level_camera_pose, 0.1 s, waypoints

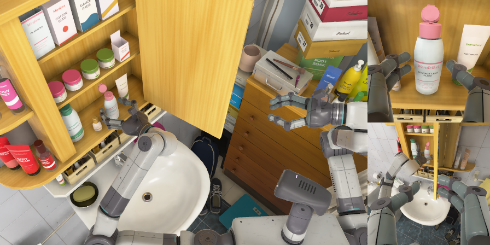R 286 744 574, -91 31 27, 29 0 96, 30, tips 0 -24 145, 12 23 147, -12 23 147. L -205 915 704, -75 9 66, 66 0 75, 59, tips 0 39 146, 12 -38 146, -12 -38 146. Camera 2213, 3 82 58, 100 -4 0
R571686393409531527529500596030t500500500i500500500m500500500 L449729426425509566566500575059t500500500i500500500m500500500

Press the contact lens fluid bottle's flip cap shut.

R571686393409531527528501596030 L448729427426509567567500574050t500495500i500505500m500505500
